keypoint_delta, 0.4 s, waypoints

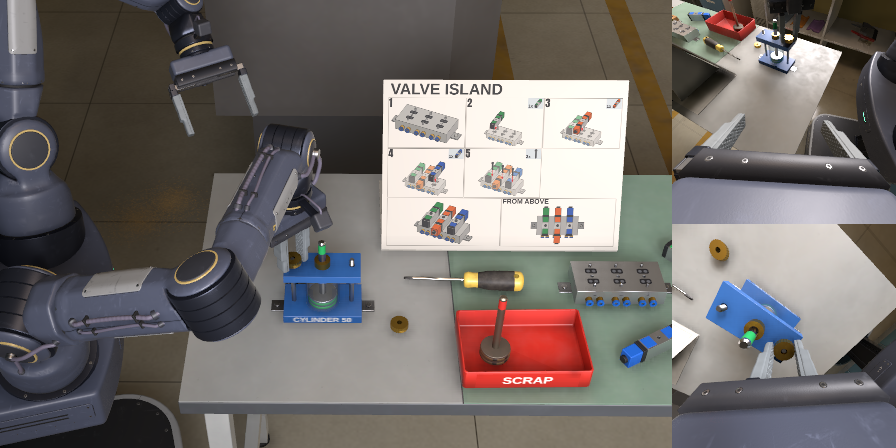R -74 1122 1132, 0 100 0, -76 0 -65, 28. L -208 1058 1420, 35 65 -67, -91 6 -41, 110. Base. Camera 2037, 0 68 73, 100 0 0

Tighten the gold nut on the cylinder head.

R500500500482499465517499537 L500500500 B500500500
